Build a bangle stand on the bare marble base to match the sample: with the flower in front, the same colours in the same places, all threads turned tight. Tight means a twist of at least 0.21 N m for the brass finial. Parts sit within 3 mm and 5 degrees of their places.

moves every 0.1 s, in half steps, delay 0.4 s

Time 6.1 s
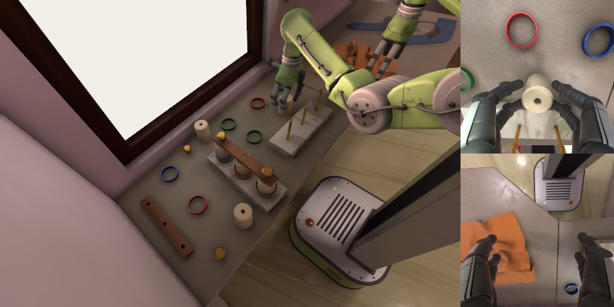C554 R614617423500600500432500426126t518426647i518574647m482574647r482426647e668574371 L536639408500600500567500574043t518529646i518471646m482471646r482529646e568583339

L500500498t500500501i500500501m500500501r500500501
Lt500490497i500515496m500515496r500486496
Lt500480492i500528488m500528488r500473488
Lt500478490i500531486m500531486r500470486
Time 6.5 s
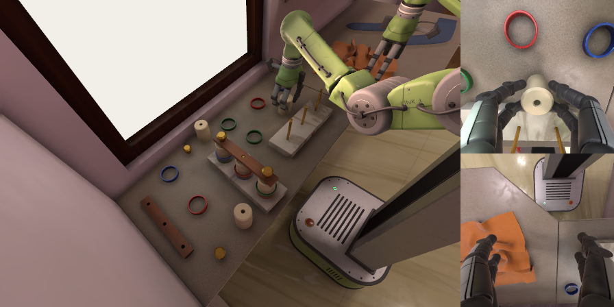C554 R614617423500600500432500426126t518426647i518574647m482574647r482426647e668574371 L536640408500600500567500574033t518524646i518475646m482475646r482525646e568584338

L500500500t500485494i500520492m500521492r500480492
Lt499488496i500517494m500517494r500484495
Lt499489496i500516494m500516494r500485495
Li500515495m500515495
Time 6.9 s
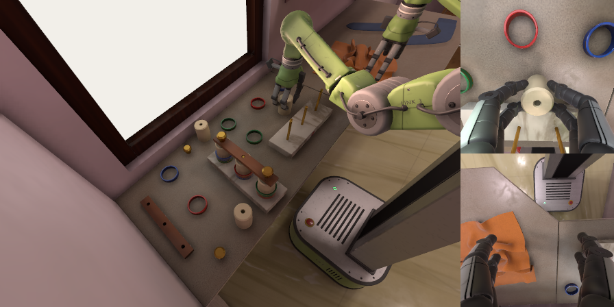C554 R614617423500600500432500426126t518426647i518574647m482574647r482426647e668574371 L536640408500600500567500574027t519522646i518479646m482479646r482521645e568584338

Lr500486495
L502484498t500489496i500514495m500514495
L507458497
L520432494500486500500
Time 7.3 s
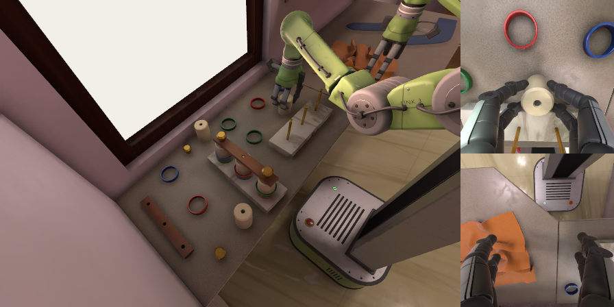C554 R614617423500600500432500426126t518426647i518574647m482574647r482426647e668574371 L536640408500600500567500574027t519522646i518479646m482479645r482521645e568584338

L539416489500464500500t499488496i500516494m500516494r500485495
L552408484500442500500t499486495i500519493m500519493r500482493
Re500502500 L561408481500432500500t499484494i500522491m500522491r500479492e513462484
L563412482498428500500m500523491r500478492
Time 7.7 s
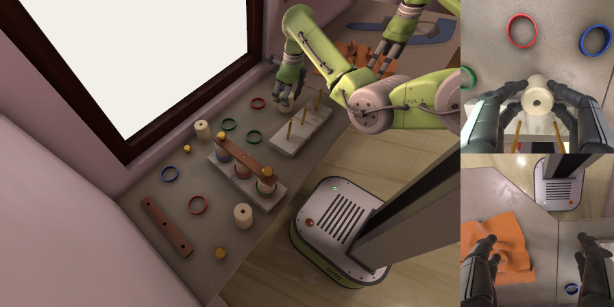C554 R614617423500600500432500426126t518426647i518574647m482574647r482426647e668574371 L537634408500600500566500575028t519522646i518478646m482478646r482521645e568583338

L567418480498426498500
L567440482498432498500m500522491r500479492
L563468482498442498500
L545490486498460498500
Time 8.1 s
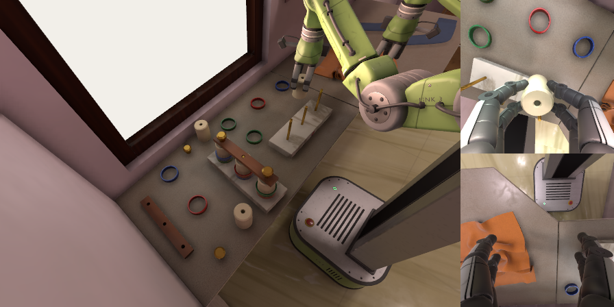C554 R614617423500600500432500427126t518426647i518574647m482574647r482426647e668574371 L548616405499600501531499595027t519522646i518479645m482479645r482521645e571577335

L522498492498480500500
hold
L500500500i500521492m500521492r500480492
L500500500500500498500
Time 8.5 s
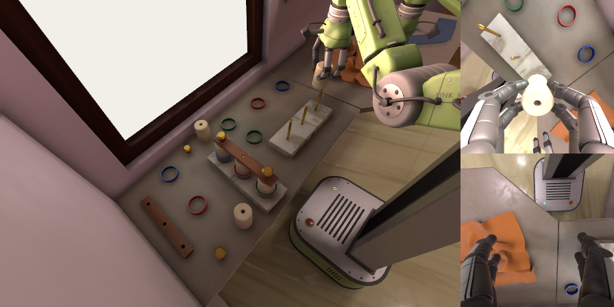C554 R614617423500600500432500426126t518426647i518574647m482574647r482426647e668575371 L561605401499600500487499599027t519522646i518479645m482479645r482521645e573571331

hold
hold
Re500502500 L500514500e502492492
L500528500e502500490
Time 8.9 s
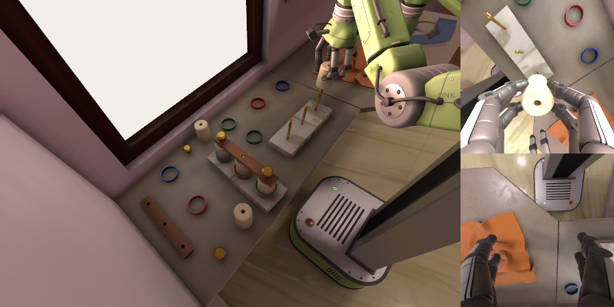C554 R614617423500600500432500426126t518426647i518574647m482574647r482426647e668575371 L562606400499600500482500598027t519522646i518479645m482479645r482521645e574571330

L500536500e502510490
L500540500e502516490
L500556500e502522488
Re500494500 L500574498e502518492
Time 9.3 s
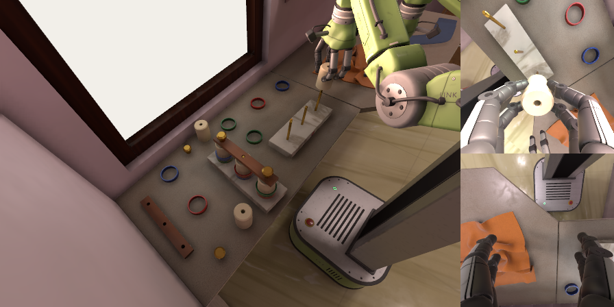C554 R614617423500600500432500427126t518426647i518574647m482574647r482426647e668575371 L562607400500600500482500598027t519522646i518479645m482479645r482521645e574570329

L500578498
L500572498
L500554498
L500534498
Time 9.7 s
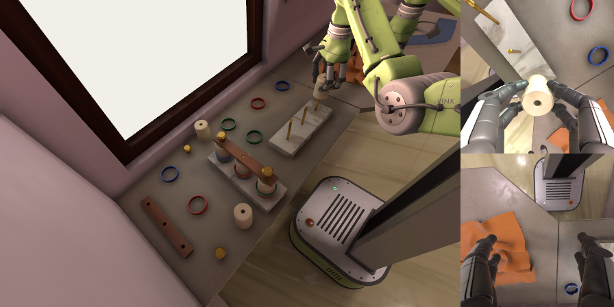C554 R614618423500600500432500426126t518426647i518574647m482574647r482426647e667575371 L562618401500600499482501598027t519522646i518479645m482479645r482521645e574573328

L500516500
L500506500t499490496i501513496m501514495r501488496
Lt500497499i500504499m500505499r500496499e500518498
L500498498t500501500i500499500m500499500r500501500
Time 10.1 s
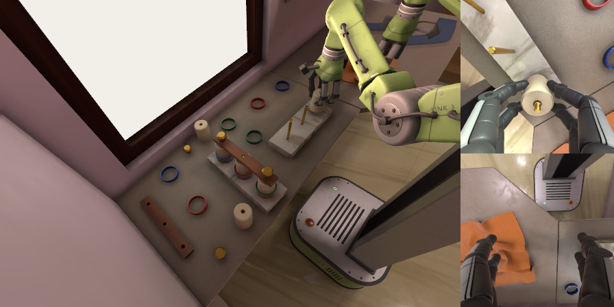C554 R614617423500600500432500426126t518426647i518574647m482574647r482426647e668575371 L562631400500600499482501598027t519522646i518479645m482479645r482521645e574578326

Lt500501500i500499500m500499500r500501500
L500498500t500501500i500499500m500498500r500501500
Lt500502500i500498500m500498500r500502500
Lt500505500i500495500m500496500r500505500
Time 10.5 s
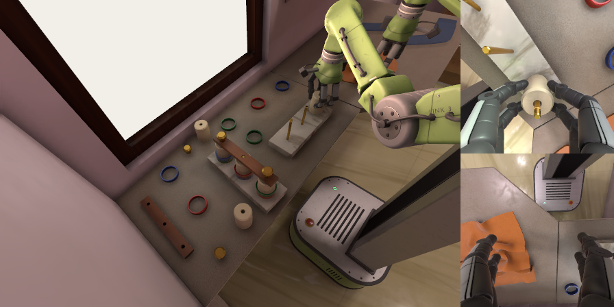C554 R614617423500600500432500426126t518426647i518574647m482574647r482426647e668575371 L562633401500600500482500598029t519523646i518478646m482478646r482522646e575580325

Lt500505500i500494500m500495500r500507500
Lr500505500
L500482498m500497501r500503501
L500452498i500499501
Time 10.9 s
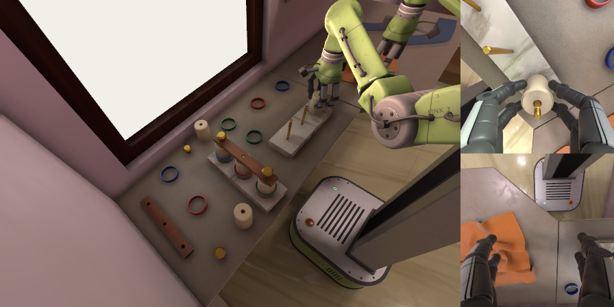C554 R614617423500600500432500426126t518426647i518574647m482574647r482426647e668575371 L562633401500600500482500598033t519525646i518475646m482475646r482524646e575580325

L492424498t499500501
L479408494
L451418488
L418446482
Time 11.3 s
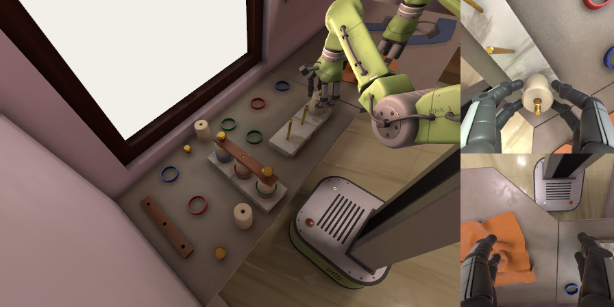C554 R614617423500600500432500426126t518426647i518574647m482574647r482426647e668575371 L562630400500600500482500598043t519530646i518470646m482471646r482530646e575580325

L394474477
L385484475
L384488477
L385488475
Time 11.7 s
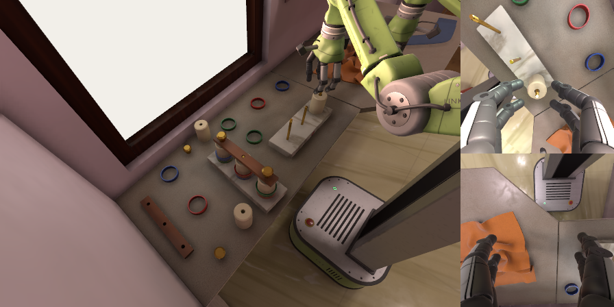C554 R615617423500600500432500426126t518426647i518574647m482574647r482426647e668575371 L555613399500600501482499598043t518530647i518470647m482470647r482530647e574572327

R500500500 L385488474
L386486470
L394486459
L403484442e466494508
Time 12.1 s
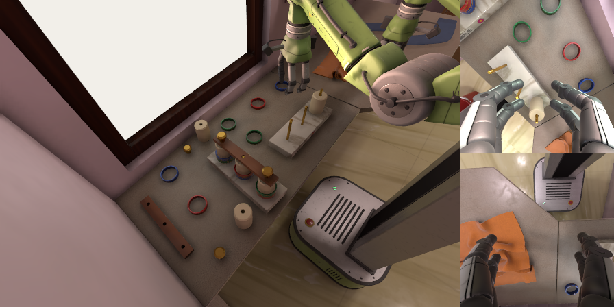C554 R614617423500600500432500426126t518426647i518574647m482574647r482426647e668575371 L532610395501600500482500598043t518530647i518470647m482470647r482530647e571568331

L413484426e470496496
L421484415e473496491
L430484409e476496487
L437486404e479496484
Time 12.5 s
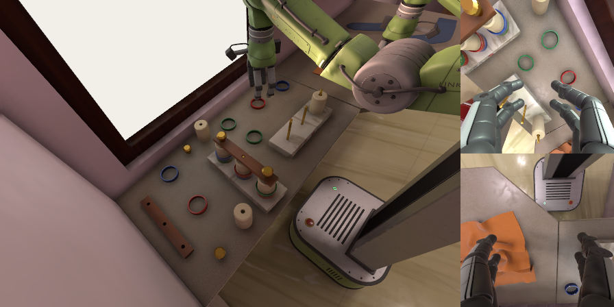C554 R614617423500600500432500426126t518426647i518574647m482574647r482426647e668575371 L509607388501600500482500598043t518530647i518470647m482470647r482530647e563564336

L451490397e488496479
L470494390e501500474
L488502386e516506471
L500512384e522514472
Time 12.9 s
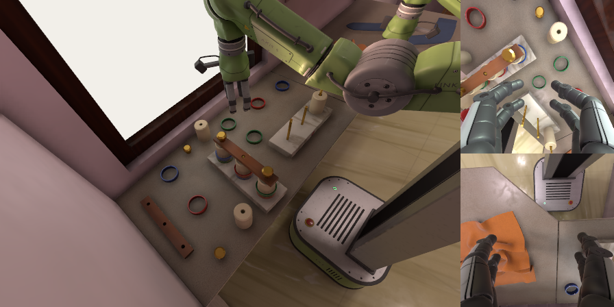C554 R614617423500600500432500426126t518426647i518574647m482574647r482426647e667575371 L493604370501600501482499598043t518530647i518470647m482470647r482530647e557563334

L510524386
L517536389
L523542394
L529544396
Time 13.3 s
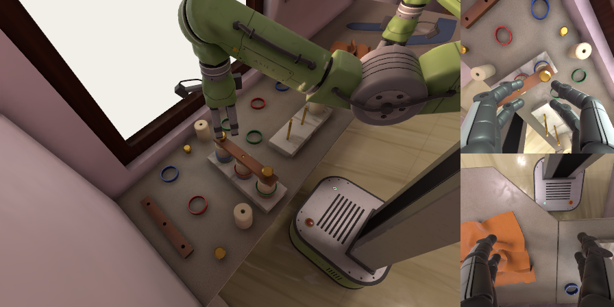C554 R614617423500600500432500426126t518426647i518574647m482574647r482426647e667575371 L486604348500600501482499598043t518530647i518470647m482470647r482530647e557563329

L532546398
L533552403
L528558420
L518564450
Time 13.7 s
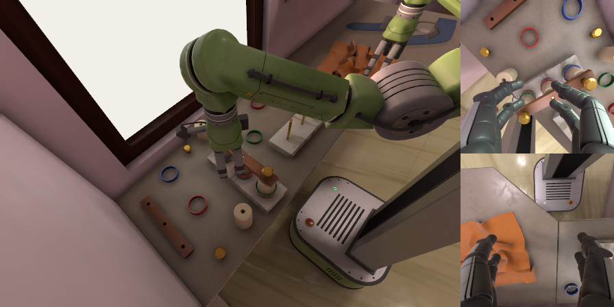C554 R614617423500600500432500426126t518426647i518574647m482574647r482426647e667575371 L490611325500600501482499598043t518530647i518470647m482470647r482530647e563567324

L509554477
L503528493
hold
hold
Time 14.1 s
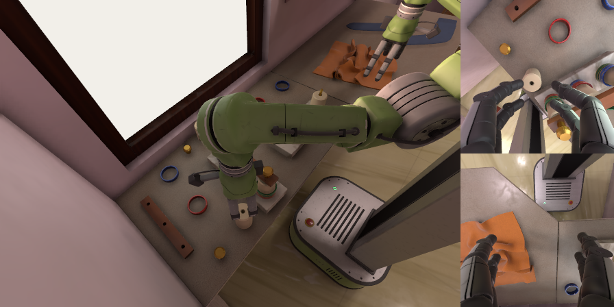C554 R614617423500600500432500426126t518426647i518574647m482574647r482426647e667575371 L496622306500600501482499598043t518529647i518470647m482470647r482530647e569572322

hold
hold
hold
L502500502
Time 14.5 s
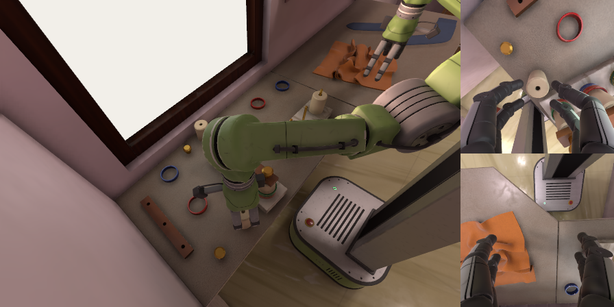C554 R614617423500600500432500426126t518426647i518574647m482574647r482426647e667575371 L496628304500600501482499598043t518529647i518470647m482470647r482530647e570575322

hold
hold
hold
L500514500
L500530500500502500500
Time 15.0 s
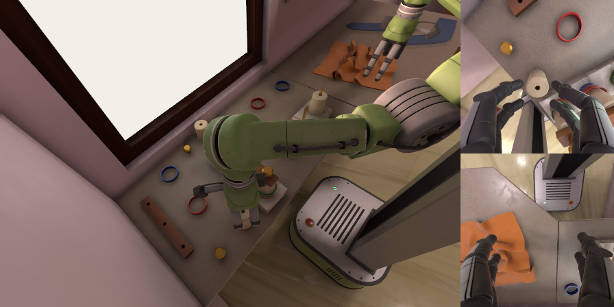C554 R614617423500600500432500426126t518426647i518574647m482574647r482426647e667575371 L496628305500600500482500598043t518529647i518470647m482470647r482530647e570575322

L500540500
L502540502
L502536502
L502530500t500496500i500503500m500503500r500497500
L502520500t500494500i500506500m500506500r500495500
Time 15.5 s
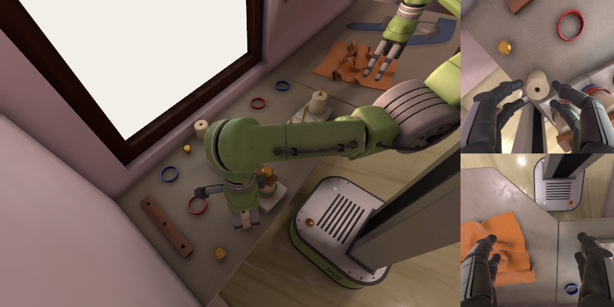C554 R614617423500600500432500426126t518426647i518574647m482574647r482426647e667575371 L496630305500600500482500598043t518529647i518470647m482470647r482530647e570576322

L500510500r500495500
Lt500495500i500506500m500506500r500495500
Lt500497499i500504499m500504499r500496499
Lt500489496i500514495m500515495r500486495
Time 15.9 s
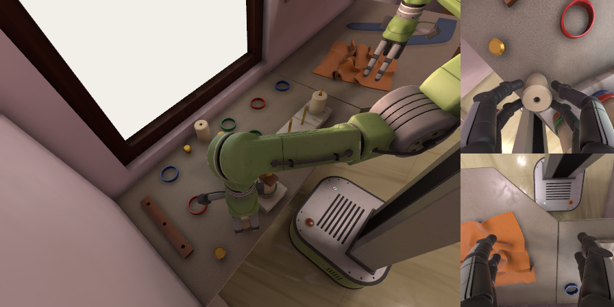C554 R614617423500600500432500426126t518426647i518574647m482574647r482426647e667575371 L496638305500600500483500598042t518529647i518470647m482470647r482530647e571578323

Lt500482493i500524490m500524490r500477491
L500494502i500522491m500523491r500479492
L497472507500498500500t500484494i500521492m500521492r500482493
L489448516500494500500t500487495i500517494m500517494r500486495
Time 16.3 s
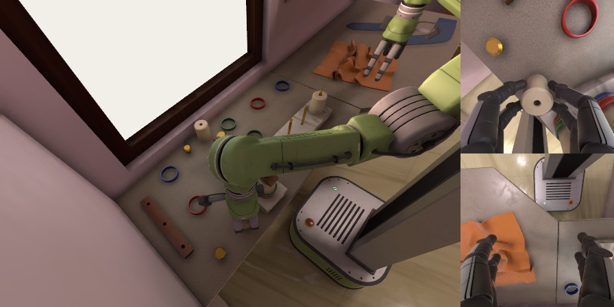C554 R614617423500600500432500426126t518426647i518574647m482574647r482426647e667575371 L496640305500600500483500598032t518524647i518476647m482476647r482524647e571579323

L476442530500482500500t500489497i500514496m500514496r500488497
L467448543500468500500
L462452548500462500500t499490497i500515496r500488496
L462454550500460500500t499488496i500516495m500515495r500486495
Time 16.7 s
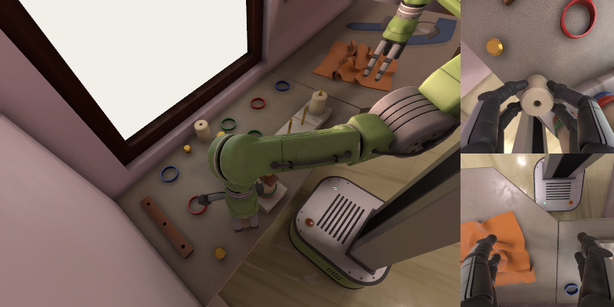C554 R614617423500600500432500426126t518426647i518574647m482574647r482426647e667575371 L496638305500600500482500598028t519522646i518478645m482478646r482520645e571578323

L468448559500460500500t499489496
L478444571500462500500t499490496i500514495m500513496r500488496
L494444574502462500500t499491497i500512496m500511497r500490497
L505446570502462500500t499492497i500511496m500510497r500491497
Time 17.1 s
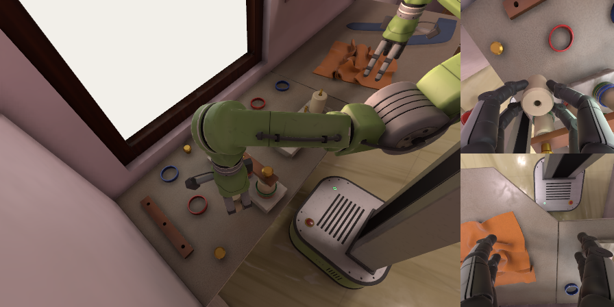C554 R614617423500600500432500426126t518426647i518574647m482574647r482426647e667575371 L490627313500600500464500593027t519521646i518478646m482479646r482521646e565576322

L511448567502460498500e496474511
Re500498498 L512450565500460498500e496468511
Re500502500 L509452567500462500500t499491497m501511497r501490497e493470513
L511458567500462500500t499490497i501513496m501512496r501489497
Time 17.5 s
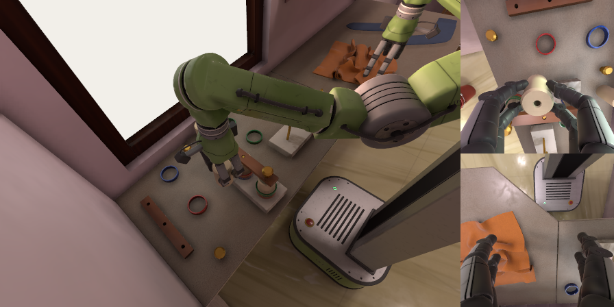C554 R614617423500600500432500426126t518426647i518574647m482574647r482426647e667575371 L485616327500600499439500579027t519521646i518478646m482479646r482520645e560572324

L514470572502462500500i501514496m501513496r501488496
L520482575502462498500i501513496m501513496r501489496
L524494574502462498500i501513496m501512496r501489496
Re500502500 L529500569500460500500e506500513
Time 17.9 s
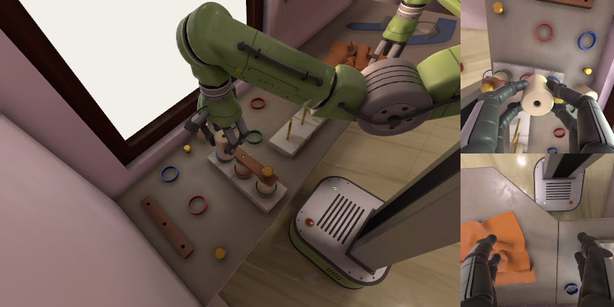C554 R614617423500600500432500426126t518426647i518574647m482574647r482426647e668575371 L487605341500600499419500559027t519521646i518478646m482479646r482521645e559567327

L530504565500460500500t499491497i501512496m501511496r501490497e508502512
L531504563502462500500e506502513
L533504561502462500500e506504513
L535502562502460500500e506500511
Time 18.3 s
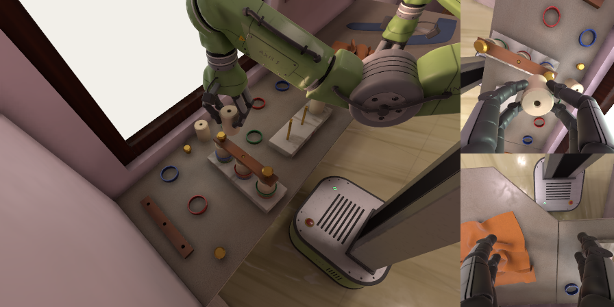C554 R614617423500600500432500426126t518426647i518574647m482574647r482426647e667575371 L491601356500600500406500534027t519521646i518478646m482479646r482520645e558566330

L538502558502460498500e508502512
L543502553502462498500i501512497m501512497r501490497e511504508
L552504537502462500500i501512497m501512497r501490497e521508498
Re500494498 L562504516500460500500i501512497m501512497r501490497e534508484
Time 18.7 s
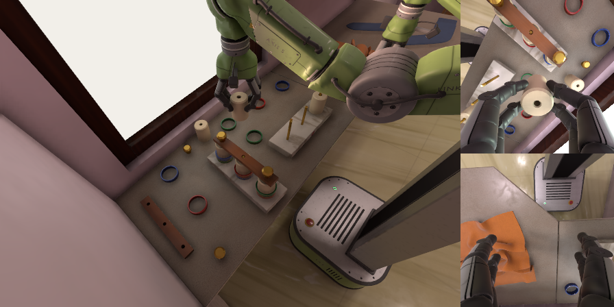C554 R614617423500600500432500426126t518426647i518574647m482574647r482426647e667575371 L497602369500600499400500507027t519521646i518478646m482479646r482520645e559566333

L565504492500460498500i501512496m501512496r501490497e542506472
L563504478502460498500i501512496m501511496r501491497e544508464
L561506469500462498500t499492497i501511496m501510496r501491497e546510460
L559506467500462498500i501511497m501510497r501492498e547504458
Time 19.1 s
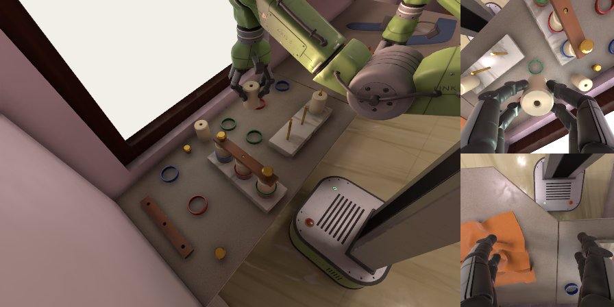C554 R614618423500600500432500426126t518426647i518574647m482574647r482426647e667576371 L506603380500600500402500479027t519521646i518478646m482479646r482520645e562567334

L559504469500462498500i501511497m501510497r501492497e545502456
L559504471500462498500t499491497i501512497m501511497r501490497e543504457
L552504473498466498500t499490496i501513496m501512496r501489496e536502462
L541504477498472498500i502514496m502513496r502489497e528498469
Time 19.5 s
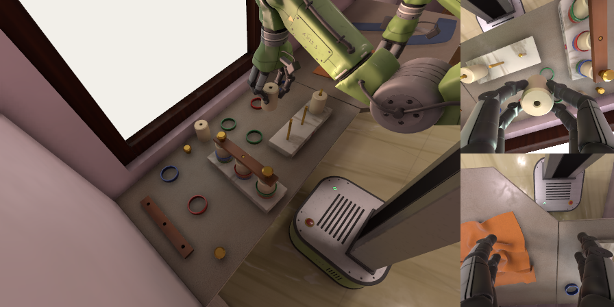C554 R614618423500600500432500427126t518426647i518574647m482574647r482426647e667575371 L519604377500600500412500452027t519521646i518478646m482479646r482520645e571569327

L523504486i502513496m502513496r502489497e516496483
Lt499489496i502514495m502514495r502488496e505496493
L500500500500500500500i502515495m502515495r502487496
Li502516495m502515495r502487496
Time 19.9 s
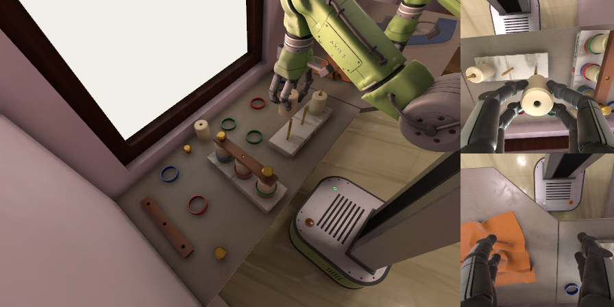C554 R614617423500600500432500426126t518426647i518574647m482574647r482426647e667575371 L531605371500600501428500430027t519521646i518478646m482479646r482520645e580570318

Lt499488496i502516495m502515495r502487496
L500502500t499489496i502515495m502515495r502487496
L498514500498500500500i502515495m502514495r502487496
L498528498i502515495m502514495r502487496
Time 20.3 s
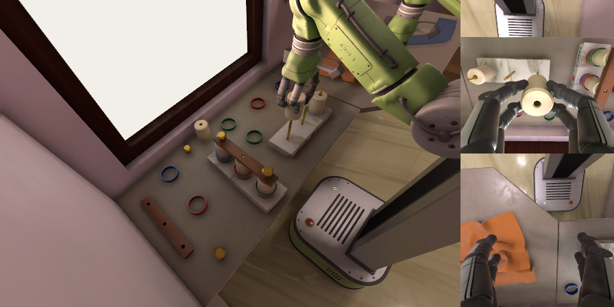C554 R614617423500600500432500426126t518426647i518574647m482574647r482426647e667575371 L534605369500600500433500426027t519521646i518478646m482479646r482520645e582570316

L498536498i502515495m502514495r502487496
L498540500i502515495m502514495r502487496
L500556500i502515495m502514495r502487496
L500572500i502515495m502514495r502487496
